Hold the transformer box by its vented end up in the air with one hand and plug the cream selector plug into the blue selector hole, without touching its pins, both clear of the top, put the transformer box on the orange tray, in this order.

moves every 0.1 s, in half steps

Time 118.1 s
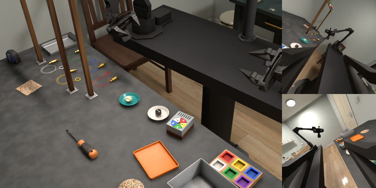C539 R485683580558508419420526445066 L575666492428508569560457567066

R499490498496500501500 L499490498499500503500
R502494489499496503500 L491502497491498504500
R507500474505490504500 L476518492478496507500
R514508457512482507500 L461534488466492511500
R521514445517476508500 L452542486457492512500
R525516440518474509500 L448544484453492512500
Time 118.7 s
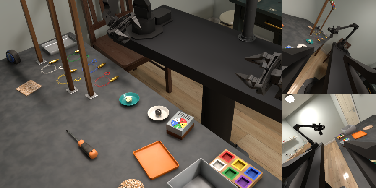C539 R486686575564514424424529442066 L571671490426515565559469574066

R527516436519474514500 L447544482452494510500
R528516433520474516500 L446544481452496510500
R529518428519476518500 L446544481452496510500
R528520426518476519500 L446544481450498512500
R527522422517478522500 L445542482449500510500
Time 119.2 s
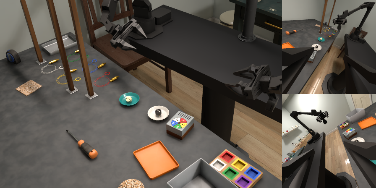C539 R491692563573532439432533435066 L562682487423530556558498582066

R528522419517480525500 L445540482449502510500
R531522417516484528460 L445538482451502509500
R533522413513486530460 L446538483450504507500
R534524410511488531460 L447538482450506507500
R532526404509492532464 L447536482450506507500
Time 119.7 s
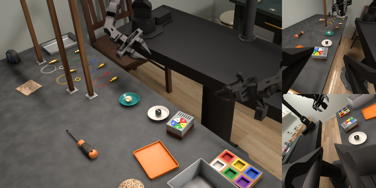C539 R497699549571552453433531432026 L552692484422545545559527576066

R530526401508496533500 L449536481450508507500
R530526396505500533500 L449536481451508506500
R531526395502502532500 L450536483451510506460
R531524395499504532500 L450534483450510504460
R531524395497506531500 L450532483450510504460
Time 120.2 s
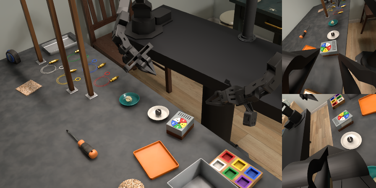C539 R502709530558570458427522435000 L544702481424556533563551559028

R532522397493508529500 L448532484450512504472
R531520398489510527500 L448532484452512503500
R532516404487510523500 L447532482452514503500
R531512410486510522500 L447530482452514503500
R529506421485510517500 L447530485451514502500
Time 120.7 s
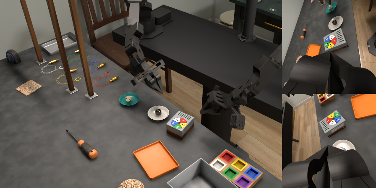C539 R507718513542578454420507440000 L536711478427565519567566533000

R523500430486508514500 L448530487452514501500
R517492446487506509500 L449528488452514501500
R511482462489504505500 L452524489455514501500
R506476477 L456518488461512502500
L460514491468510502500
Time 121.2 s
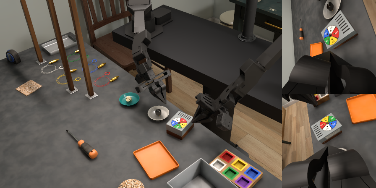C539 R509722505535579449418500443000 L529720475430571505571570505000

L468506492475506502500
hold
hold
hold
R511474488493502500500 L485484496
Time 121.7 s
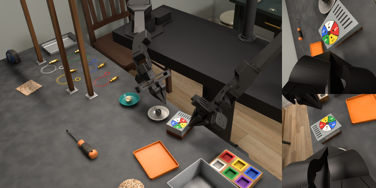C539 R509722505535579449418499443000 L526723475430572500572570496000

R527486482495508503500 L488488486503496505500
R545502477494514506500 L487496477507492503500
R557520474494516506500 L483512482510494501500
R562526473491512504500 L474524493506498498500
R553520472 L464526507504508499500
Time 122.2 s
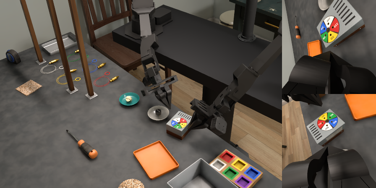C539 R515728503528580447413498451000 L525726473432573501573568501000

R543508471 L456520513501516502500
R543492471492500498500 L450506507503526508500
R550480474491498497500 L445494500503532512500
R559474477488494496500 L445486496504540517500
R573468480487490494500 L441482505505546518500
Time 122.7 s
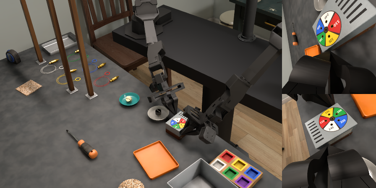C539 R520734500526580446412496453000 L519731472432572513571570492000

R581464477483488492500 L442478517503550519500
R583460473480486492500 L443478526503552519500
R575456469479488490500 L447478535502552521500
R562458466479490490500 L447478540502550521500
R543458464479494490500 L449478546502546521500
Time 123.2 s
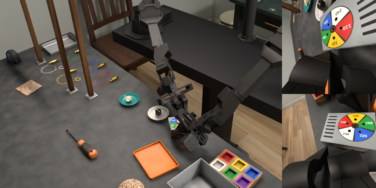C539 R531734498533575443415497447000 L510731474432564537558577473000

R528454462479496490500 L449478553499544520500
R516434470 L448468552497538521500
R512416482 L446456545496532522500
R506402494493502500500 L446430534492520524500
R496386501495504503500 L454408521492508524500
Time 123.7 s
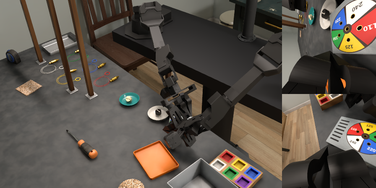C539 R534733495536572441416497446000 L502728480435557550542582462000

R474386498496510505500 L491418501497490517500
R453400491493516504500 L531430489500474507500
R433420479492520503500 L573446490503462498500
R417432469489526502500 L598464495503456491540
R405446462488528503500 L613476500501454487540
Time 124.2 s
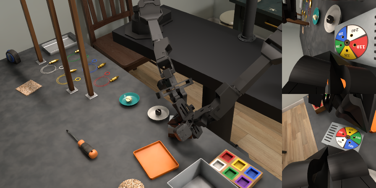C539 R527726496528575440412496454000 L510723481429557541548582469000

R404456461488528503500 L618482503498454487540
R414458464487526502500 L617486506496458486524
R423460467487524502500 L618500508496462483500
R431464469487522502500 L611512508495468482500
R441466472488518501500 L598514510493472483500
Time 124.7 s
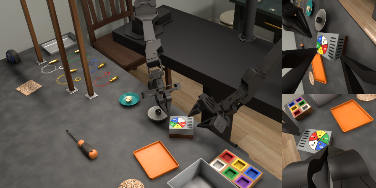C539 R511725491515574434405493470000 L533725481428567520565574484052

R457466476 L558492505
R475464481491508501500 L527482504
L507480503498496504500
R494466487
L494476502
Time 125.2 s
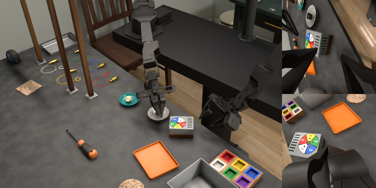C539 R506724490511573432404491475000 L541727482431571512570570489052

hold
hold
R511482483491500497500 L488494501499498498500
R520500479488498493500 L484512501499496491500
R531516475486496493500 L478526500498494487500
R540518473486494493500 L475534502497494485500
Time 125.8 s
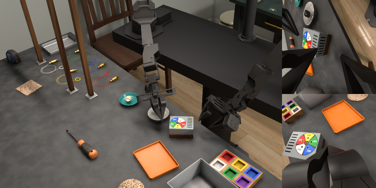C539 R507729488512572431403492475000 L541729482434574511574567492052

R547504476487494494500 L471522500496496491500
R554486481 L465506502
R579470488491490497500 L462490504
R604468498492486496500 L461482509498502504500
R629480513498480497500 L461476514499504506500
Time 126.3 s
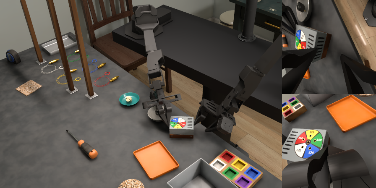C539 R512734487515570430404494473000 L537734482439579509578562493051

R658492527499476496500 L459474518498506508500
R661494532502474496500 L454468521500506514500
R659492533 L448464523502506521500
R648490534 L440452525503506527500
R635488533 L432442531506504534500
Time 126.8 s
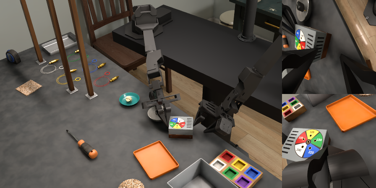C539 R511734487515570430404494473000 L536734481437577509577563491050

R625484530501476497500 L424432534506504542500
R616478526498478497500 L418428533508502548500
R610470521 L418430533510502551500
R604462515495480496500 L422438530509502554500
R595454509495482496500 L427448527509502554500
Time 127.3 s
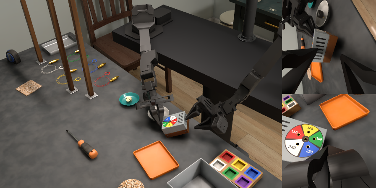C539 R504736488515571431404494473000 L527727482420559510559581493052

R584446504492484496500 L431456522507500553500
R570436497491486497500 L438460519506500549500
R551428490488490496500 L443462516504500543514
R528416481484496498500 L448452513
R501410476482500498500 L450442507502502521500
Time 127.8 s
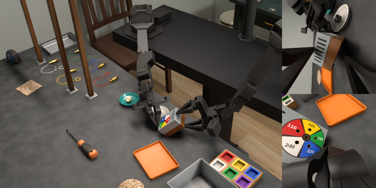C539 R502737489515572432404494472000 L518723483407536510535593497066

R494410473 L460444505
R489414473483502499500
L476456504498500511500
L482462502
hold
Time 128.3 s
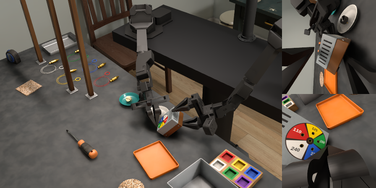C539 R501736488515571431404494473000 L515720483406534510534594498066

R504422481 L482464502497502507500
R517432482489498498500 L476464504499506496500
R530442487491496497500 L466464503499508484500
R533444488 L461466502494508473500
L458464499486504471500
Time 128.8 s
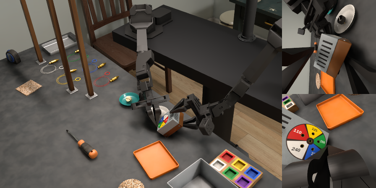C539 R501735488515571431404494472000 L513722484411544514545589499066

L460474498478498471500
L463480498473494474500
L467476498477494487500
R530446487 L473470499483498497460
R520444487490498499500 L477468498491500504460
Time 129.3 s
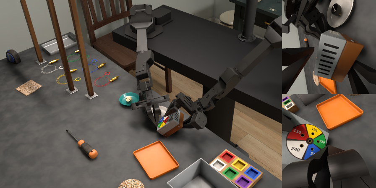C539 R500735488515571431404494473000 L510726483423564504563577491054

R512442485490498499500 L476462499497500509460
R512440485 L475460502499502510490
L478458503499502510490
L478460503499502510490
hold
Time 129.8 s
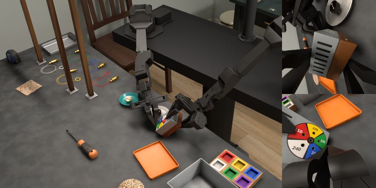C539 R500735488515571431404494473000 L510726483424565504564576490051

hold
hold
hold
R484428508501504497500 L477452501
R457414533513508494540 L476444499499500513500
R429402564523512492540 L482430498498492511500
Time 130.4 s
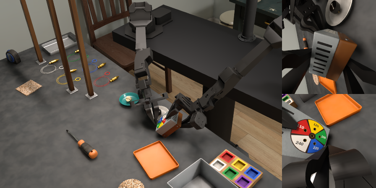C539 R498734492515576437404497474016 L510726483424565504564576490051

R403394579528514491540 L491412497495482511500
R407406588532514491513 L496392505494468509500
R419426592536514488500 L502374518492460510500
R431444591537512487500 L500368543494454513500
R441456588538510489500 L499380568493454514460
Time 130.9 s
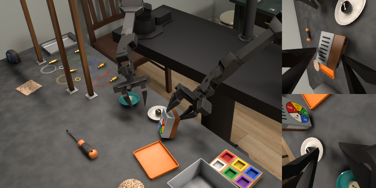C539 R482728511517590459402510483044 L512716485427566483566575505057

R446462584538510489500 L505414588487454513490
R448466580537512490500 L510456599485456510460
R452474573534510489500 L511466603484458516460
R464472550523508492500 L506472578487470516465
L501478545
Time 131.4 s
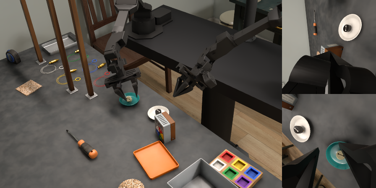C539 R474730527522596484402521492044 L516711504432560459560579516000

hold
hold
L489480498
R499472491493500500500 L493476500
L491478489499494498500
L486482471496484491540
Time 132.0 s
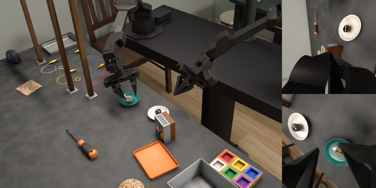C539 R474730528522596486403521493044 L516711504433560455560579515000

L477480455497476481540
R499470491 L472480440499470474540
L470476433506470469529
L470476436514472467500
L471480442521476467500
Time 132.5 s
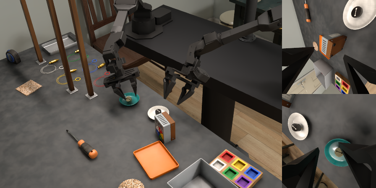C539 R474730528522596486403521493044 L512710493457572446573563526066

L472484447528482467500
L472490451533490471500
L472496451537496473500
L473500456539500476500
L476500461537504480500
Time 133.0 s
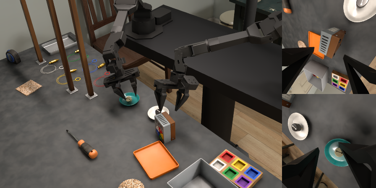C539 R474730528522596486403521493044 L508713484478590463584536540066

L478498467534506487500
L479494476531508492500
L482490483524508496500
hold
hold
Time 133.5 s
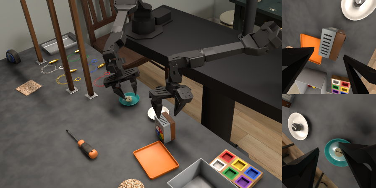C539 R474730528522596486403521493044 L506716480485597480588522541066

hold
L490480499
L484488498
L480500499502502503500
L478510500
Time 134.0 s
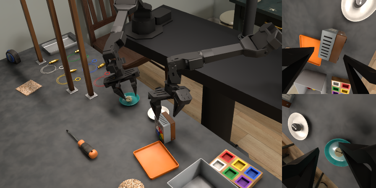C539 R474730528522596486403521493044 L505718480485597481589521541066

L483514499503500501500
L485516496503500501500
L487514494502500499500
L488510493502500499500
L489504491
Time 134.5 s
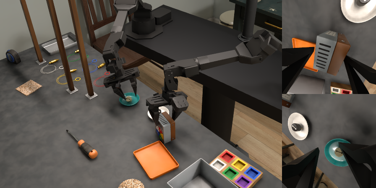C539 R474730528522596486403521493044 L504725481489598483590517541066

L490496492
L490488492501500504500
hold
L490478492501500504460
L490478492499500506460
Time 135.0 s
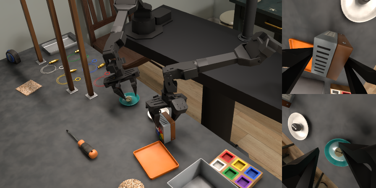C539 R474730528522596486403521493044 L504727481491598484590515541052

L490478492499498506460
L490478492500498507490
L490478492500498507490
L490478492500498507490
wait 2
R491474497498502501500 L493444500493494512500
R485478503503504501500 L496412508484488516500
R479480509504504499500 L500390514474482519500
R477480508506506498500 L503372522469478523500
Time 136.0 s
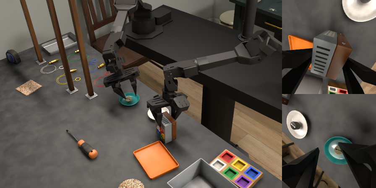C539 R473730529522597489403522494044 L506726481492597478587517546051

R475482509504506499500 L501364533466478528500
R479480509504506499500 L499366542462478530500
R483480507503504498500 L499380549461480531500
R486480507503504498500 L500396555461482531500
L502408557460486534500
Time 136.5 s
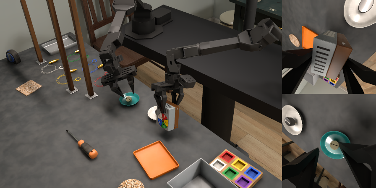C539 R471731533524597495403524497044 L509717489489589455576537553051

L500412558461488538500
L500414558460490541500
L497416557462494544500
L497416560463498546500
L495416561467500548500
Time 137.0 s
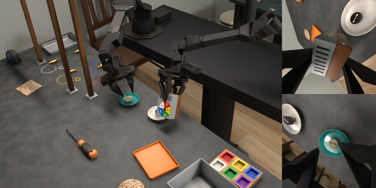C539 R470731534524597496403524498044 L511715500480571433563562547051

L495414561468504550500
L495416561471506550500
L495420561472510552500
L495426561474512551500
L496432563476514550500
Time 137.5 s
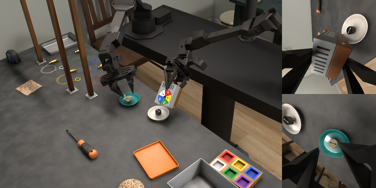C539 R470731534524597496403524498044 L513713512463550422546583532051

L498440562477516549500
L498444559481518547500
L497448553484520544500
L495450547488518539500
L495450539492516534500
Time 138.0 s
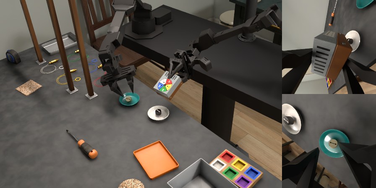C539 R470731534524597496403524498044 L514711523445530422525595519051

L493452529493512526500
hold
hold
hold
R496484491492504503500
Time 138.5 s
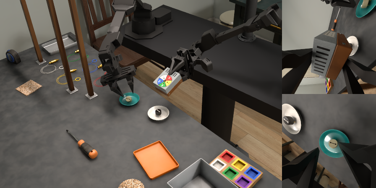C539 R470731534524597496403524498044 L514710526440524424519597516051

R500492493489504505500
R502512499
R504520499
R507512496492500503500
R508502490
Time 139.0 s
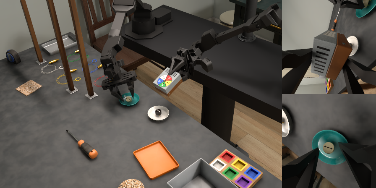C539 R470738535522597493402522500044 L514710526440524424519597516051

R509494489
R509492492494498499500
hold
hold
hold
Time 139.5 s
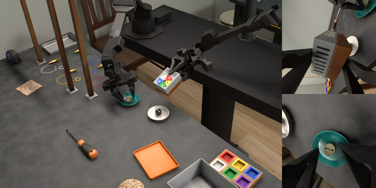C539 R471739534522597492403522500044 L514710526440524424519597516051

R504486492497498499460
R504486492497498499460
R504486492497498499465
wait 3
R506444487488500501500
R511404483481500501500
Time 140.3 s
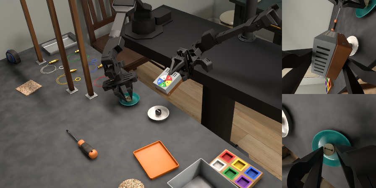C539 R471739535523597493403523500024 L514710526440524424519597516051

R520362479472498502500
R530330473465496502500
R545326470461494499500
R559332470460492498500
R569332466458490499500
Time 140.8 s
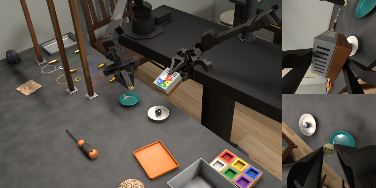C539 R475718532523595478403523495024 L514710526440524424519597516051

R577336461457488497500
R592360454461484495500
R605394449467482493500
R616424447471480493500
R618444450477480494500
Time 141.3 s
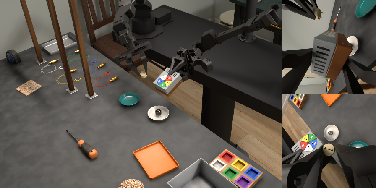C539 R492700525529588463405524482024 L514710526440524424519597516051

R607466455481482493500
R588480463485484496500
R558480471488490496500
hold
R514472486
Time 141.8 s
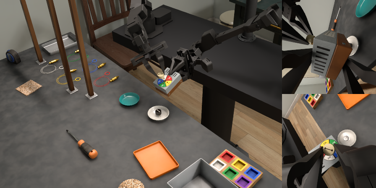C539 R507700519535585461407525472024 L514710526440524424519597515051

hold
R506474491
R508486494
R508496497496500501500
R510504501
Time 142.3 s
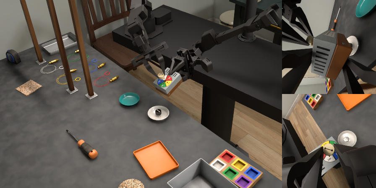C539 R507700519535585460407525472024 L514710526440524424519597515051

R511502502
R511498502
hold
hold
hold
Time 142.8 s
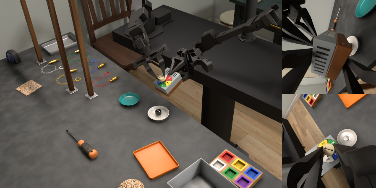C539 R507703519534585461407525473024 L514710526440524424519597515051

R506474498 L489448502499502513500
R504468499494498499500 L490440499500500514500
R504466499 L488436501499500517500
hold
R503464498 L488436501
R503464498493498500500 L488436501498502516500
L488436501
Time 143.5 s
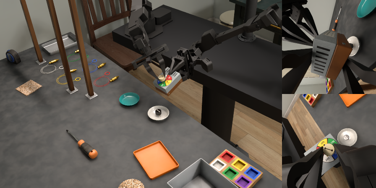C539 R508703520535586462407525473024 L514709526439523424518597515051

R503464498493496500500 L487434499498502516500
hold
hold
R514474503494496499500 L483420492499500520500
R524486508496496501500 L481408486498498523500
R535500517498494501500 L478394478498496526500
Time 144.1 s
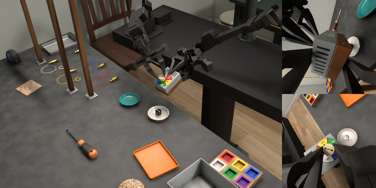C539 R508703520535585461407525472024 L514709526439522424518597514051

R545516525502490503500 L476380471497496528500
R554530534507488503500 L474368464495494532500
R561544541511484505500 L472356458494492535500
R563546540 L473356456494492535500
L472356454
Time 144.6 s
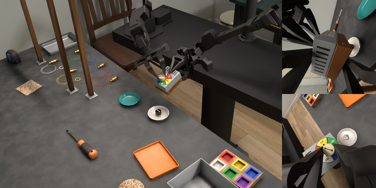C539 R508704521534585459407523472024 L514708527438521424517598513051

R560548537
hold
hold
R533506517504492499500 L480398477499496524500
R509474503494498499500 L487434499501500516500
R499460496492500498500 L492448506501502512500
R493452490489502498500 L494456509502502511500
R492450488
L493456512
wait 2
R497458492490502499521 L492450506
R501464497493500500500 L491444501502502513500
